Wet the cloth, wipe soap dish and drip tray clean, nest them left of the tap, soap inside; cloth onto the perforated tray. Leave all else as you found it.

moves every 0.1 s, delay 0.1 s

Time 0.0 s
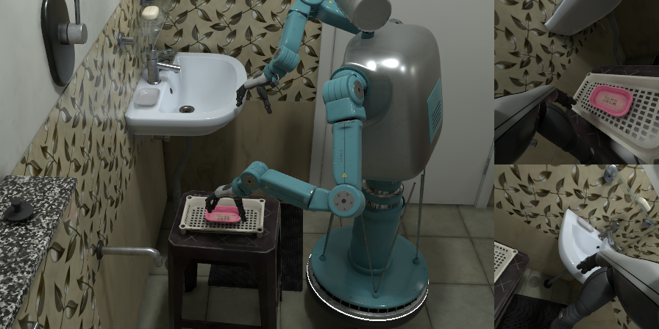C535 R509744688500600500411500546096t515488623i521606624m504606625e556671741 L487797607500600500589500454096t515512623i521394624m504394625e571748561

hold
R501501499499500500500
R503502497496501498500
R507505492491502495500
R511508486485504493500e501509510
R516510481479506490500e502511513
R520507475473509487500e504516520
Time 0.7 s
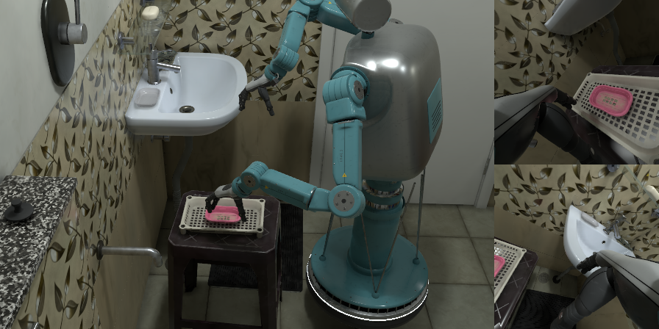C535 R512747684506599487413511548096t515488623i521606624m504606625e556673743 L487797607500600500589500454096t515512623i521394624m504394625e571748561

R523503469466511483500e505521522
R525495466461514481500e508525526
R523484465456518478500e511529529
R518472466452522475500e515534531
R510460473449526472500e519537532
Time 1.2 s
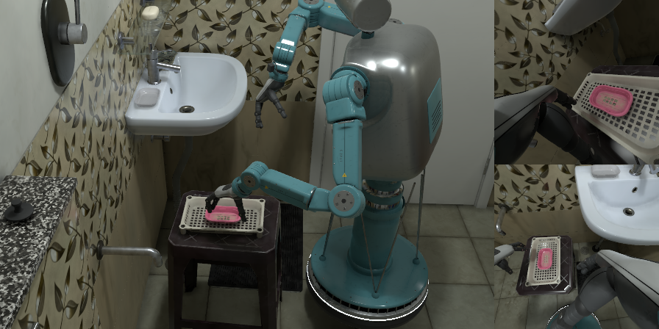C535 R524744666522567429436564541096t515488623i521606624m504606625e560684755 L487797607500600500589500454096t515512623i521394624m504394625e571748561

R500448485446529469500e524539533
R487440502444533467500e530541533
R473438523443536464500e536541531
R463442546442538462500e540540529
R455452569441539461500e543537526
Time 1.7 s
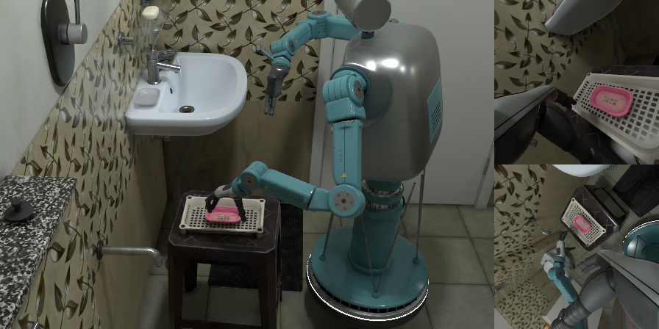C535 R520714661482474405492597475096t515488623i521606624m504606625e573703771 L487797607500600500589500454096t515512623i521394624m504394625e571748561

R453464588441539460500
R456477601441538461500
R464489607440537463500
R473498607440535466500
R483503601439532470500e526508508
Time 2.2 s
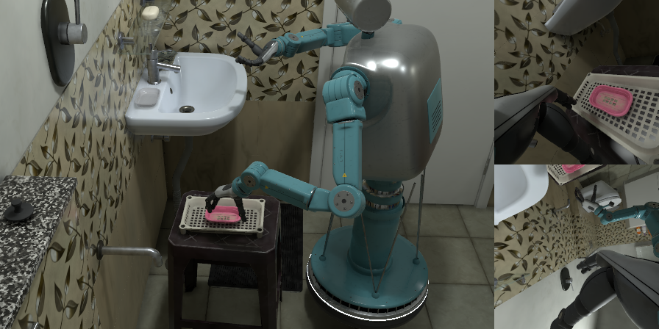C535 R495696710410456494494525403096t515488623i521606624m504606625e594717782 L487797607500600500589500454096t515512623i521394624m504394625e571748561

R493507593439530475500e520504506
R502510582440529480500e515502505
R509512570442527484500e511500504
R514513559444526488500e508499503
R519513549448526490500e507498502
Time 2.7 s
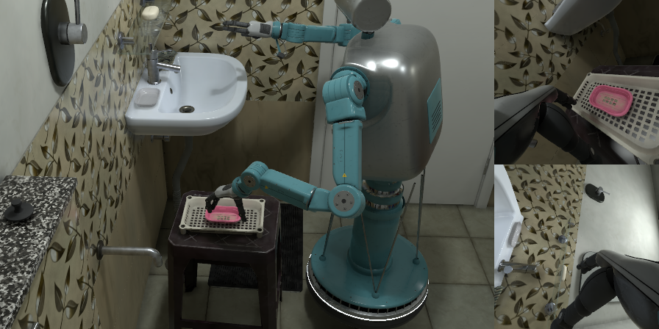C535 R492703758420529552441444442096t515488623i521606624m504606625e604719786 L487797607500600500589500454096t515512623i521394624m504394625e571748561

R522513539453525492500e505498502
R523513530458523494500e504498502
R523513524462522495500e504498502
R523512518467520496500e503498501
R522510513473518496500e503498501
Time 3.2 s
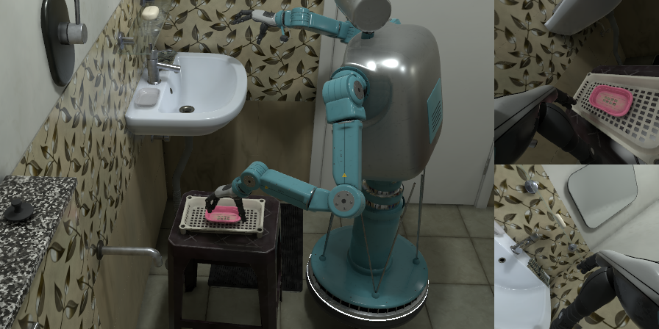C535 R504712777447577535426438525096t515488623i521606624m504606625e608718787 L487797607500600500589500454096t515512623i521394624m504394625e571748561

R519509510478516496500e502498501
R516506507483513497500e501498501
R513505505487510497500e501499501
R509503503492507498500
R504501502496504499500
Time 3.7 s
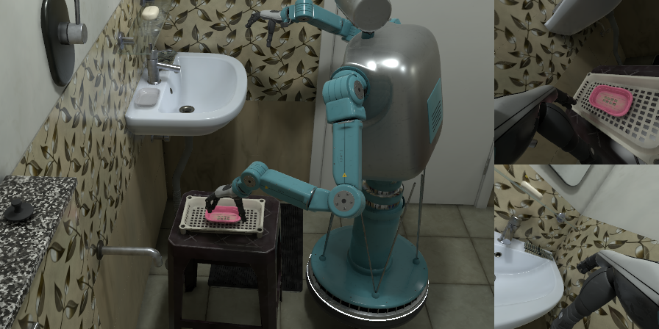C535 R514717781458590514434459564096t515488623i521606624m504606625e609717788 L487797607500600500589500454096t515512623i521394624m504394625e571748561

R501501500
hold
R500500500
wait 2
Re497508496
Re491521489
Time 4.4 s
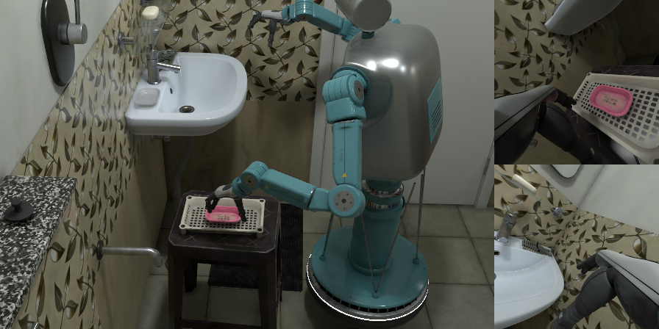C535 R516717781460591513436462567096t515488623i521606624m504606625e609717788 L487797607500600500589500454096t515512623i521394624m504394625e571748561

Re486530483
Re484531479
R500499500500500500500e483530476
Re481529473
Re480527471
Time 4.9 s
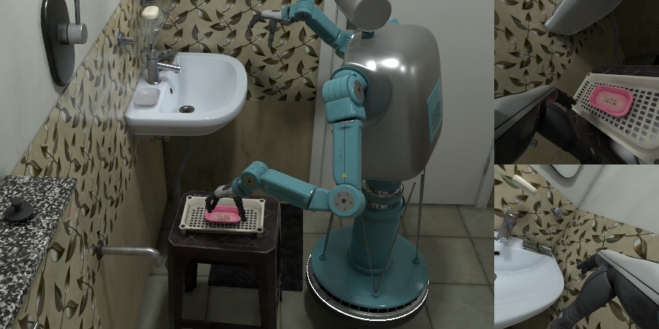C535 R516717781460591512436463567096t515488623i521606624m504606625e603731779 L487797607500600500589500454096t515512623i521394624m504394625e571748561

Re479524469
Re482518473
R500501500
hold
hold
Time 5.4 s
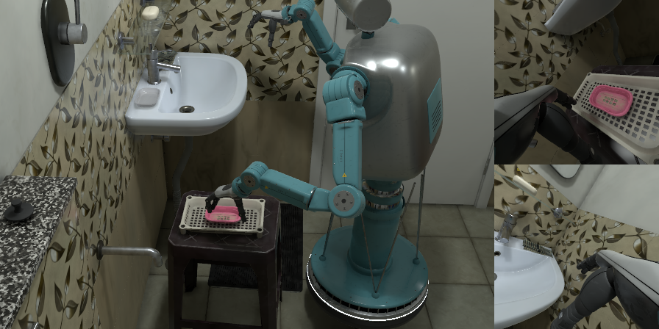C535 R516717781460591512436463567096t515488623i521606624m504606625e594741766 L487797607500600500589500454096t515512623i521394624m504394625e571748561

hold
Rt500503501i500497501m500497500 L500488504502503500500t500497501i500503501m500503500
Rt500508501i500492501m500491500 L501475508504507500500t500492501i500508501m500509500
R500500499t500512501i500489501m500488500 L501461512507510500500t500488501i500511501m500512500
Rt500512500i500488500m500488500 L501454515509512500500t500488500i500512500m500512500
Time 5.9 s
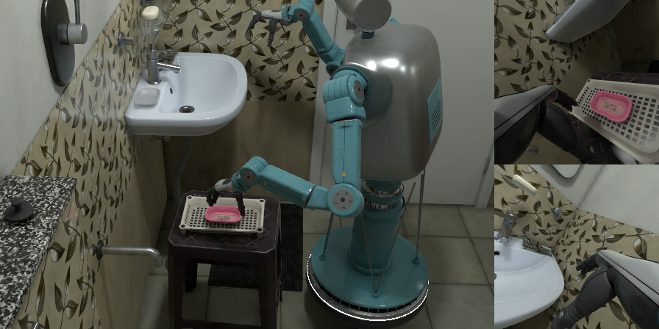C535 R516717781460591512436463567092t515493624i521599626m504601625e594741766 L487790610500600504586502448091t515507624i521401626m504400625e570746559

Rt500511500i500489500m500488500 L501449517509514500500t500489500i500511500m500512500
Rt500504500i500498500m500498500 L501449518509514500500t500488500i500511500m500512500
Rt500516500i500490500m500494500 L501449518509514500500t500486500i500511500m500512500
Rt500504500i500497500 L501448518510514500500t500488500i500511500m500512500
Rt500510500i500494500 L501449519510514500500t500489500i500512500m500512500
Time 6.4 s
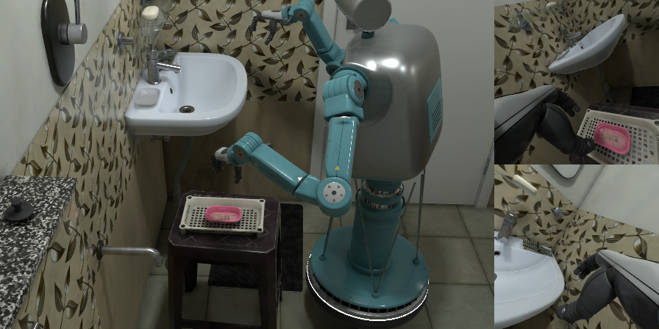C535 R516717781460591512436463567061t515510625i521585626m504588625e594741766 L488763619502598520571512430054t515487624i521419626m504419625e561736551

Rt500496500i500501500 L501451522510514500500t500499500i500502500m500501500
L501455528510513501500t501488498i500508499m500504499
L502460534510513501500t500499500i500503500m500503500
L502467540511512501500t500497500m500504500e467492509
L502473545511511501500t500492499i500507499m500504500e467494512
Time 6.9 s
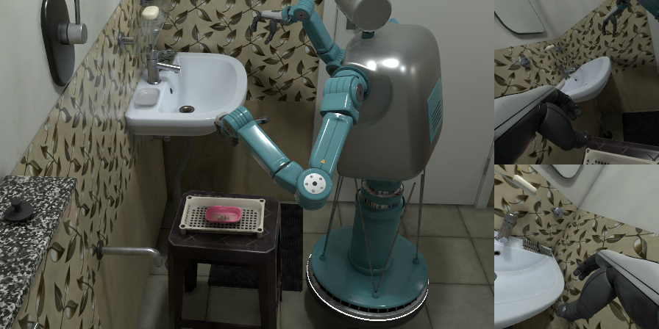C535 R516717781460591512436463567061t515509625i521585626m504585625e594741766 L489740634508593535552526418034t516477624i521429625m504428625e546729551

L503479549510510501500t499500500i500499500m500501500e467496516
L503482551510510502500i500498500
L503483552511510502500
L503484552511510502500i500499500m500499500
L503484553510509501500t500501500
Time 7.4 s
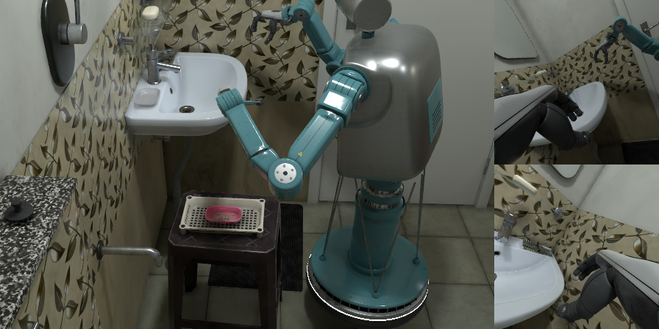C535 R516717781460591512436463567062t515508625i521585626m504585625e594741766 L491729660513586549535542416033t515477624i521429625m504429625e528728560

L503484553510509501500
L503484553510509502500
L503484553510509502500
L503484553510509502500
L503484551510509502500
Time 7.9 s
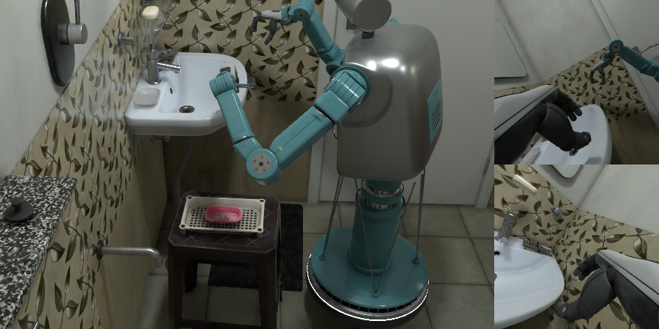C535 R516717781460591512436463567062t515508625i521585626m504585625e594741766 L493720688521577560520557420034t515478624i521429625m504429625e515735584

L503487543509508502500
L503490533507506501500
L501494518
hold
hold
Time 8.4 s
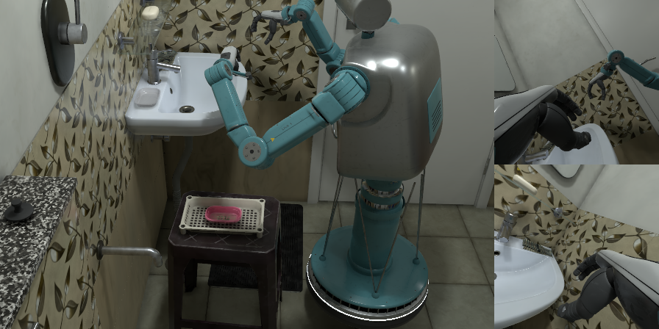C535 R516717781460591512436463567062t515508625i521585626m504585625e594741766 L494714705526571565510565425034t515478624i521429625m504429625e510737604

hold
hold
B502497504
L500500500 B508490515
B517480530
B526470544
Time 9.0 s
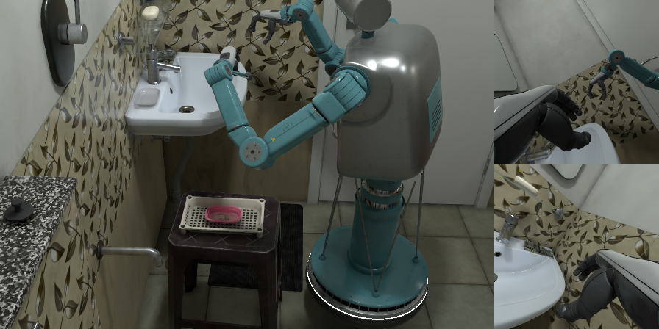C535 R513717781459591512435462566062t515508625i521585626m504585625e592741768 L493714704525571566512566426034t515478624i521429625m504429625e511737604

B533462556
B538457564
B540455567
B540456566
B536459562
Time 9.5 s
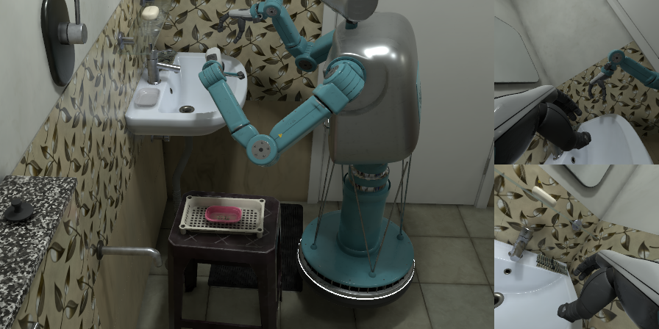C535 R480717781458591503422463551062t515508625i521585626m504585625e560741785 L477714702510571570527566430034t515478624i521429625m504429625e516737608

B531465553
B523473541
R500499499 B515483526
B506493511
hold
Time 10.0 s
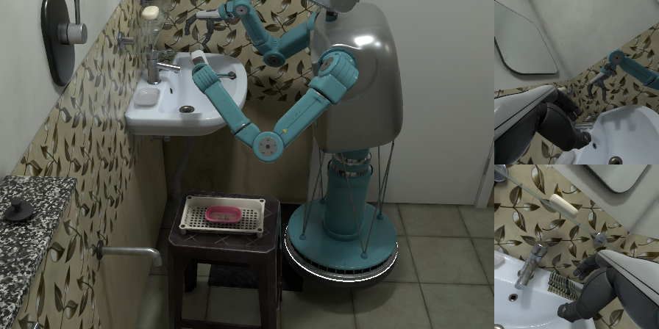C535 R453718776458591495414463536062t515508625i521585626m504585625e531741794 L463714698498571571539565436034t515478624i521429625m504429625e519737612

hold
hold
hold
hold
hold
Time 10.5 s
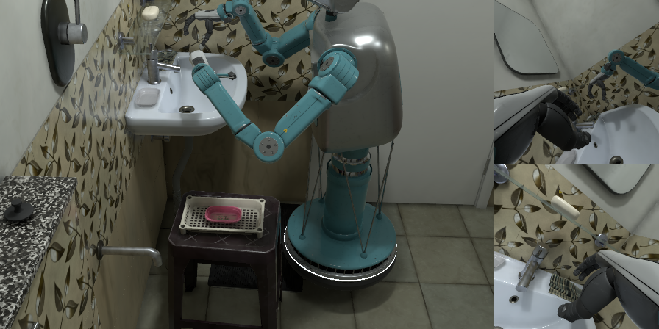C535 R453717776458591495415463536062t515508625i521585626m504585625e530741793 L464714697497571571540566436034t515478624i521429625m504429625e519737611

R491506506501499497500 L495500510501497502500
R481512513502498495500 L489501521502494505500
R472518520502498492500 L483501533504492508500
R466521524503498490500 L480502539505490510500
R462523526504497489500 L478502543505488511500
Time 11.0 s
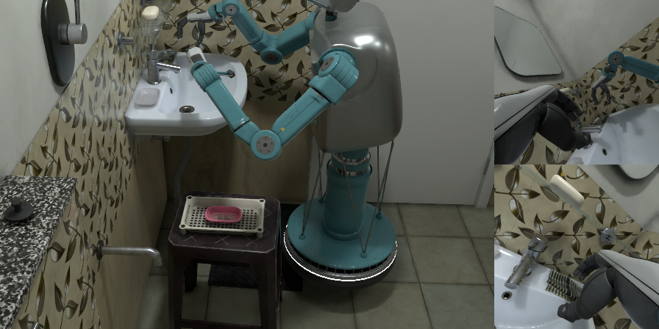C535 R444723782467594496411470533062t515508625i521585626m504585625e529739795 L458714707485567572539571442034t515478624i521429625m504429625e518739617

R461524527504496490500 L477502545505487511500
R461525527503496490500 L477502546505487511500e497507540
R461525526503497490500 L477502545505488512500e495501535
R465524521503498491500 L477502544505488512500e496501538
R470524515502498493500 L478502543505488511500e502504547
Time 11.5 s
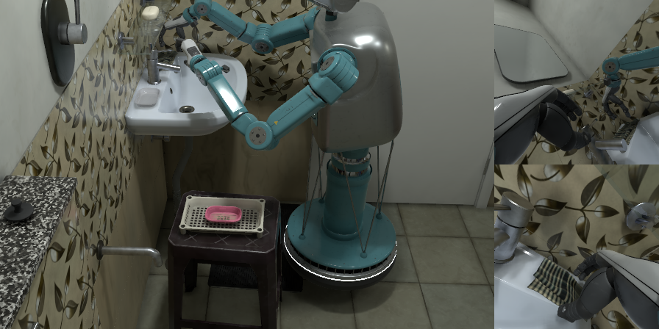C535 R425736796486599501404487526062t515508625i521585626m504585625e520727794 L445715730458555572535583457034t515478624i521429625m504429625e515742636

R475523509501499494500 L482501537504490509500
R480520504500499496500 L486501528503492507500
R489512500500500498500 L492501515502495504500
hold
hold
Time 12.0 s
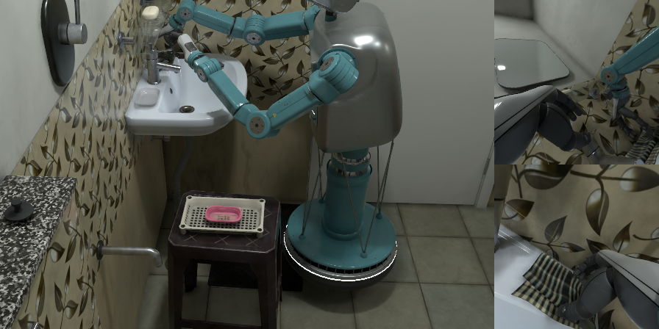C535 R416745799495600501403495525062t515508625i521585626m504585625e511715789 L437715745442546568530589466034t515478624i521429625m504429625e516743655

hold
hold
R500506501
R500511502
R500515503
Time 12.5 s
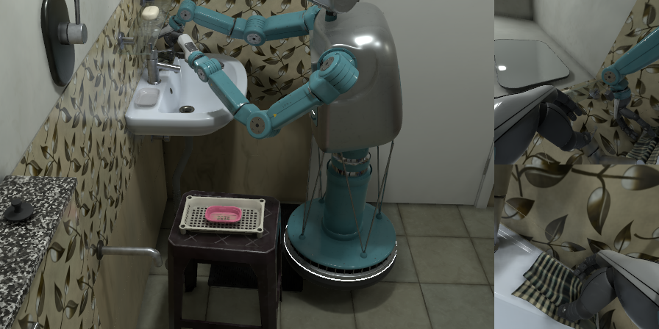C535 R416747799495600501403495525062t515508625i521585626m504585625e512716789 L437715745442545568530589466034t515478624i521429625m504429625e517743655

R499513503
R499508502
R500503500
hold
Rt500502500i500498500m500497500
Rt500505500i500496500m500495500
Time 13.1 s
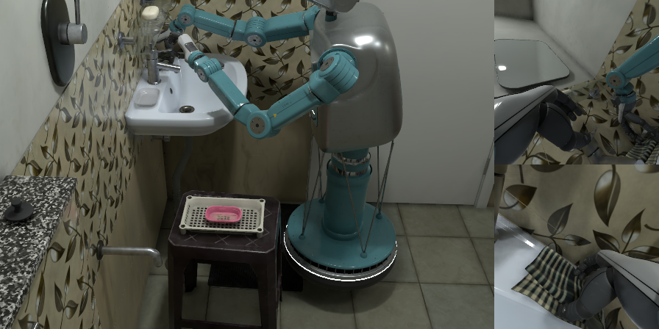C535 R415751800495600501403495525062t515508625i521585626m504585625e512717788 L437715745442545568530589466034t515478624i521429625m504429625e517743655

Ri500496500m500495500
Ri500495500m500495500
Rt500504500i500495500m500495500
Rt500504500i500495500m500495500
Rt500504500i500495500m500495500
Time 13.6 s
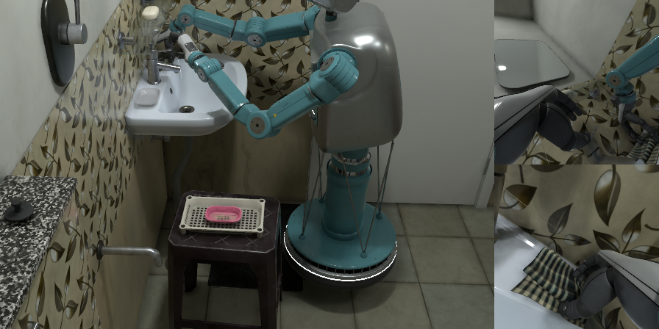C535 R415751800495600501403495525051t515512625i521579626m504578625e512717788 L437715745442545568530589466034t515478624i521429625m504429625e517743655

Rt500504500i500494500m500495500
Rt500504500i500494500m500495500
Rt500504500i500494500m500495500
Rt500505500i500494500m500495500
Rt500505500i500494500m500495500
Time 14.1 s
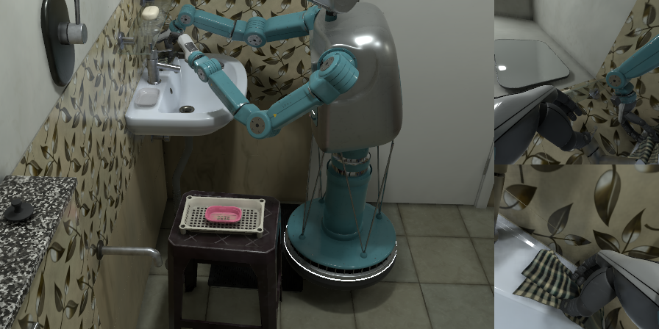C535 R415751800495600501403495525038t515518625i521571626m504571625e512717788 L437715745442545568530589466034t515478624i521429625m504429625e517743655

Rt500505500i500494500m500495500
Rt500505500i500494500m500495500
Rt500505500i500493500m500495500
Rt500505500i500493500m500495500
Rt500506500i500493500m500495500
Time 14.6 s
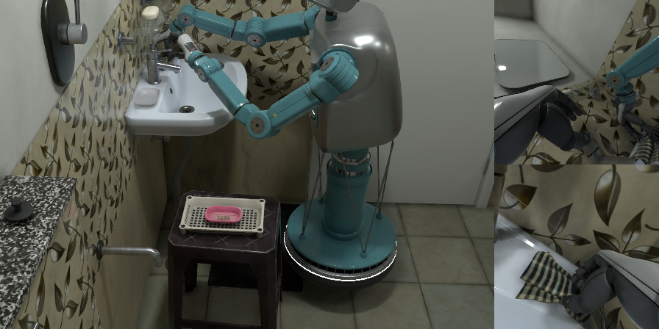C535 R415751800495600501403495525023t515524625i521562626m504563625e512717788 L437715745442545568530589466034t515478624i521429625m504429625e517743655

Rt500506500i500493499m500495500
Rt500506500i500493499m500495500
R500501500t500506500i500493499m500495500
Rt500506499m500495500
Rt500506500i500495499m500495500
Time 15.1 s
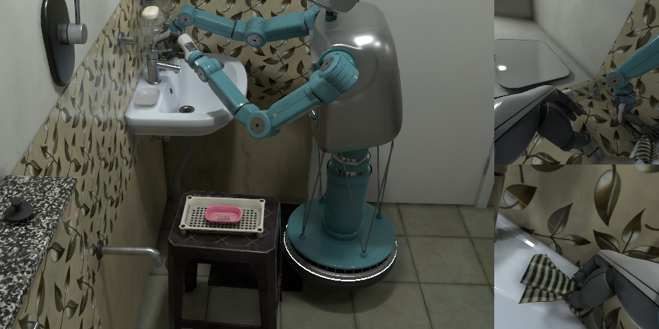C535 R415751800495600501403495525006t515532625i521552626m504555625e512718789 L437715745442545568530589466034t515478624i521429625m504429625e517743655

Rt500507500m500495500
Rm500495500
Rt501510497i499494498m500497499
Rt502524491i498485493m500492496
Rt504535484i497477489m501489494
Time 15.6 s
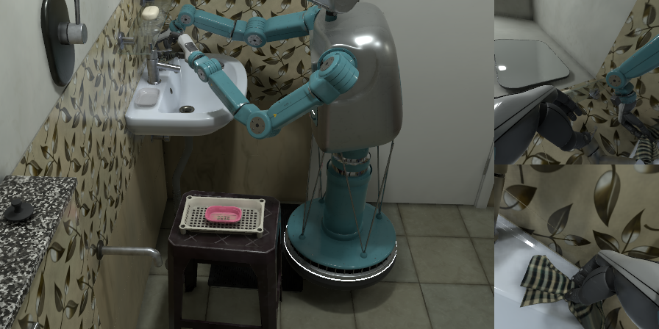C535 R415751800495600501403495525001t515534626i521550626m504550626e512717789 L437715745442545568530589466034t515478624i521429625m504429625e517743655

Rt505538482i497475487m501488493
hold
hold
hold
hold
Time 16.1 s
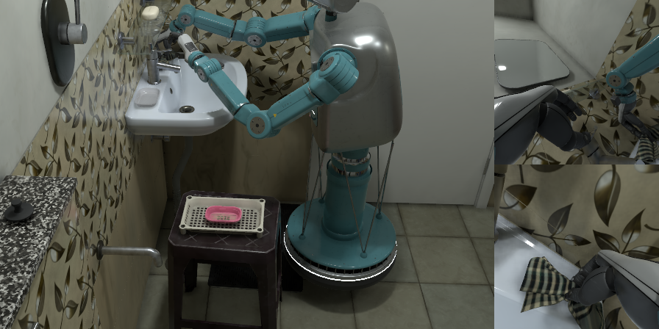C535 R415751800495600501403495525000t514535625i521549625m504548625e512717789 L437715745442545568530589466034t515478624i521429625m504429625e517743655

R503491500501500502500
R506481499501500504500
R510474499501499506500
R513473497500498507500
R522471492499497508500
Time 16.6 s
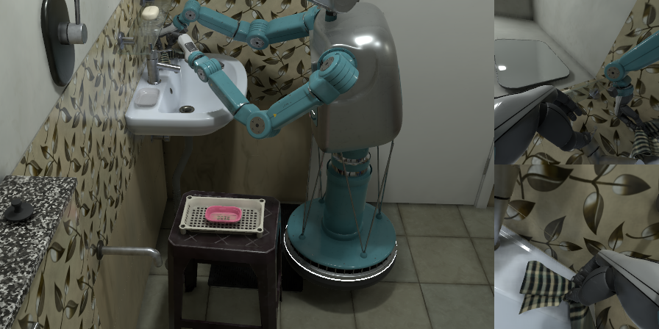C535 R418743800488599502404488524000t514535625i521549625m504548625e515721791 L437715745442545568530589466034t515478624i521429625m504429625e517743655

R531472486497495510500 L499501501
R539480478496495512500 L495504506e494493499
R542492471495495513500 L490508512e489487501
R539509466495496512500 L486510515e488484505
R535522464496498511500 L485511516e489484509
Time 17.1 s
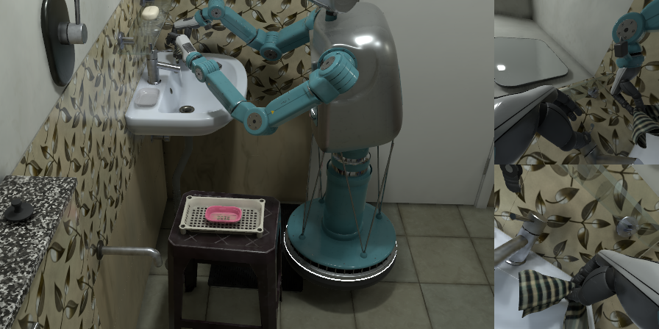C535 R435733789468595496407469518000t514536625i521549625m504548625e529736798 L434717748442545568530589466034t515478624i521429625m504429625e514740655

R530529462495498511500 L486511517e489483511
R524531463495496509500 L487510515
R510531468494492505500 L492506509
R494529473493488500500
R481528478492485496500
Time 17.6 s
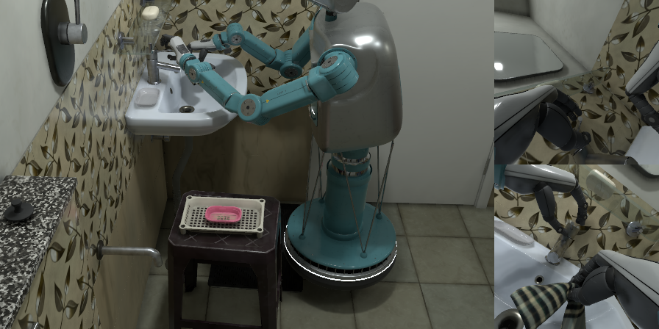C535 R446748770455588484411457513000t514536625i521549625m504548625e548754793 L428722755442545568530589466034t515478624i521429625m504429625e509732660

R475524483492484494500
R476520488494486494500
R481515491495489496500
R489508494497494498500
R496502498
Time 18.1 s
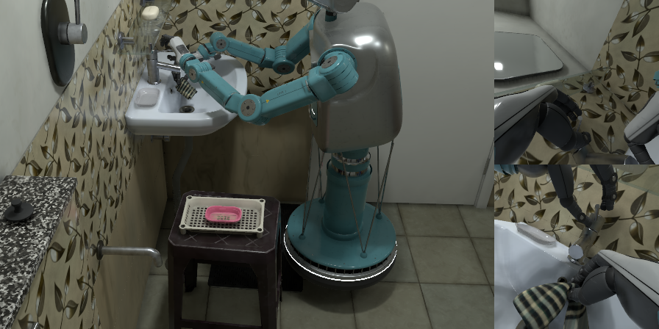C535 R435759762469588465406466496000t514535625i521549625m504548625e540749793 L428722755442545568530589466034t515478624i521429625m504429625e509732660

hold
hold
hold
hold
hold
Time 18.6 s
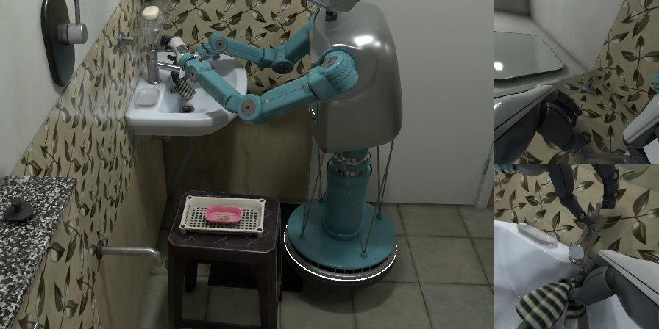C535 R435759762469588465406466496000t514535625i521549625m504548625e539749793 L428722755442545568530589466034t515478624i521429625m504429625e509732660

Lt500495500i500505500m500505500
Lt500489500i500511500m500511500
Lt500489500i500512500m500512500
Lt500498500i500502500m500501500
Lt501488496i500508497m500504498
Lt500498500i500502500m500503500
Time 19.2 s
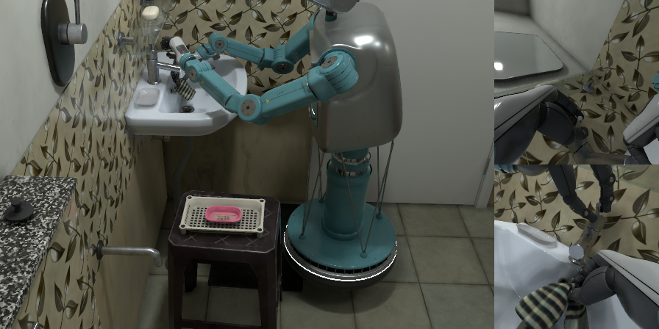C535 R435759762469588465406466496000t514535625i521549625m504548625e539749793 L428722755442545568530589466016t515469624i521438625m504438625e509732660

hold
Lt500502502m500498501
Lt501495499i500504499m500502499
Lt502484494i499511496m500505497
L499498500500500499500t502480492i499514495m500509497
L498494500500500496500t501488495i499507497m500507497
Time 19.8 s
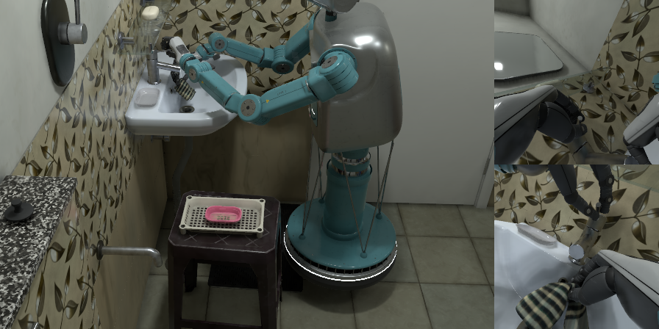C535 R435759762469588465406466496000t514535625i521549625m504548625e539749793 L428722755442545568530589466003t516461623i521446624m504441625e509732660

R500500500 L496491500500500494500t500491497i500503499m501507498
L495490500500500493500t500494498i500501500m501505499
L495490499499500493500t500495498i500499500m501504499e492487498
L494490499499500492500t499499500i500498501m500502499e491485497
L495492499500500494500t499501500i500496501e493488498
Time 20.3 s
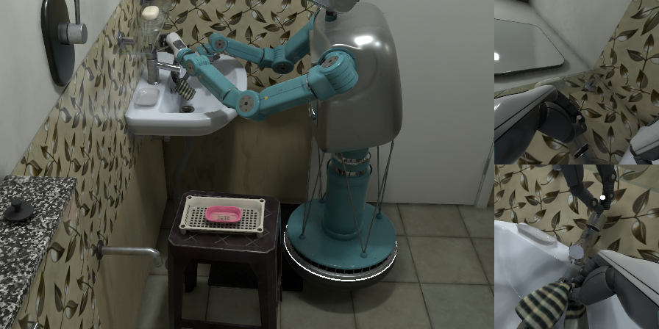C535 R435759762469588465406466496000t514536625i521549625m504548625e539749793 L426719755447551567539585465000t516460623i521448624m504442625e507728661

Lt498502501e497494499
Lm500501500
Lt499499500
Li500501500m500501500
Lt500499500
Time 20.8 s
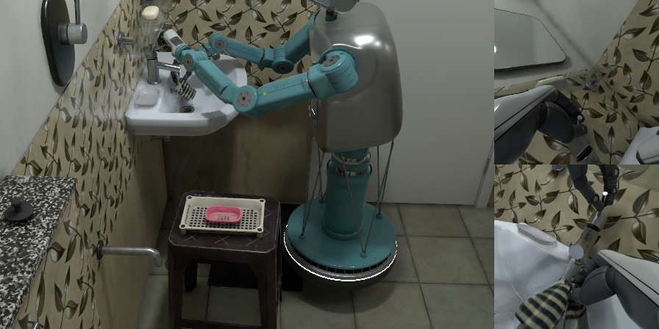C535 R435759762469588465406466496000t514536625i521549625m504548625e539748793 L425717755450554567543583465005t515464624i521444625m504443625e505725660

Li500500501m500501500
hold
hold
hold
Lt499500500
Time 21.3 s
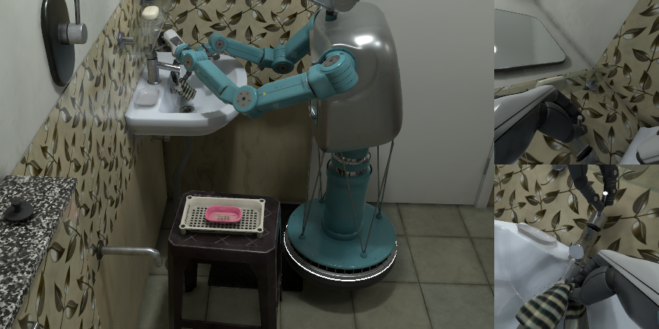C535 R435759762469588465406466496000t514536625i521549625m504548625e539749793 L425717755450554567543583465005t515464624i521444626m504443625e505725660

hold
hold
Lt501500500
hold
hold
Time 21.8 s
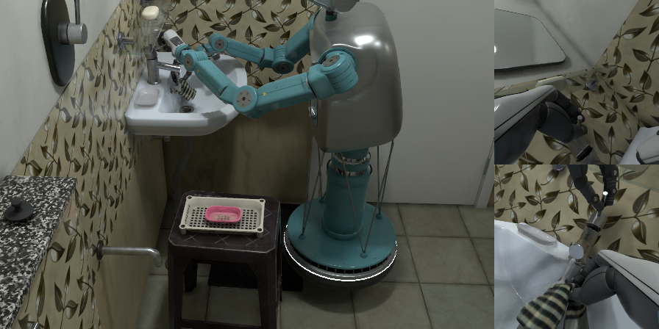C535 R435759762469588465406466496000t514536625i521549625m504548625e539749793 L425717755450554567543583465005t515464624i521444626m504443625e505725660

hold
L502503500500500503500
L505507500500500506500t499500500
L506509500500500507500
L505510500500500507500t499501500i500498500m500499500
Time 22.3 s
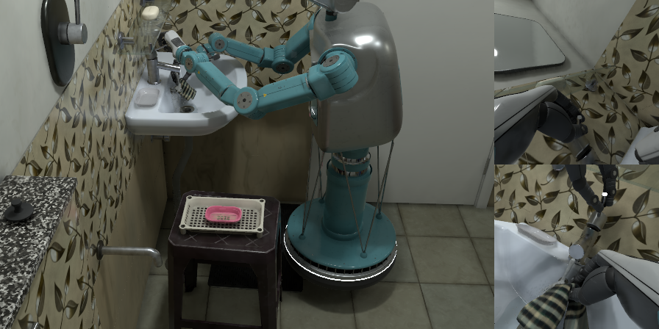C535 R435759762469588465406466496000t514536625i521549625m504548625e539748793 L426718755447552567539585465006t516464624i521444626m504443625e506727660

L505510500500500507500t500501500
L504510500500500507500m500499500
L503508501501500505500
L501505501
L501503500500500501500
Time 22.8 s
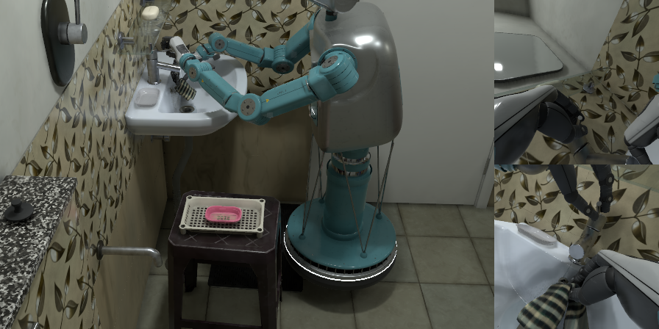C535 R435759762469588465406466496000t514536625i521549625m504548625e539749793 L428722755441545568529589466009t515465624i521442626m504440626e509732660

Lt500503500i500497500m500499499
L500501500t500508500i500491500m500493499
Lt500508500m500492499
Lt500506500m500493499
Lm500498500
